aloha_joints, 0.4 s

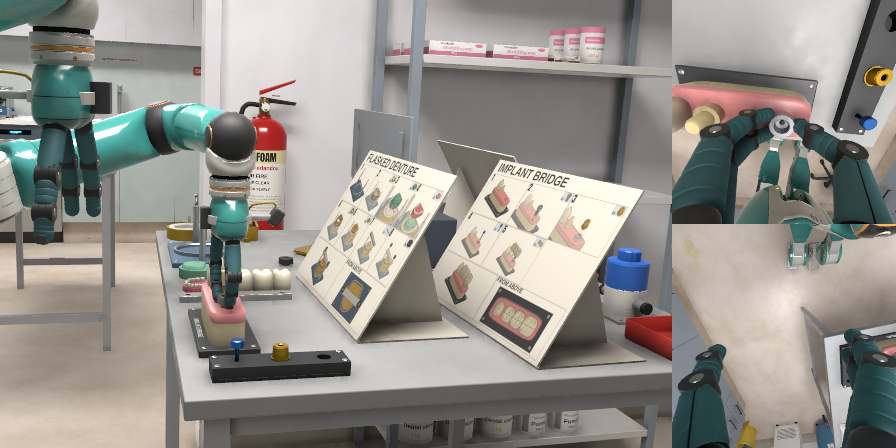R joints 157 83 -80 121 137 -104 -13, 323 -184 256, 0 0 -100, 0 100 0, 126, tips 0 -75 146, 12 74 147, -12 74 147. L joints 125 69 -79 111 -73 90 -7, 468 152 81, 0 1 -100, 23 -97 -1, 19, tips 0 18 145, 12 -18 146, -12 -18 147. Torso joints 371. Base. Camera 527 -964 398, 9 98 -18, 100 -8 5
[2.185, 1.207, -1.383, 1.938, -1.275, 1.577, -0.123, 0.15, 0.000, 0.018, 0.145, 0.012, -0.018, 0.146, -0.012, -0.018, 0.147, 2.746, 1.447, -1.398, 2.107, 2.383, -1.810, -0.224, 1.00, 0.000, -0.075, 0.146, 0.012, 0.074, 0.147, -0.012, 0.074, 0.147, 0.371, 0.000, 0.000, 0.000]

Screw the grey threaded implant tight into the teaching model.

[2.119, 1.201, -1.298, 1.950, -1.305, 1.617, -0.967, 0.03, 0.000, 0.006, 0.141, 0.012, -0.009, 0.144, -0.012, -0.007, 0.144, 2.743, 1.448, -1.400, 2.109, 2.381, -1.808, -0.225, 1.00, 0.000, -0.075, 0.146, 0.012, 0.074, 0.147, -0.012, 0.074, 0.147, 0.372, 0.000, 0.000, 0.000]
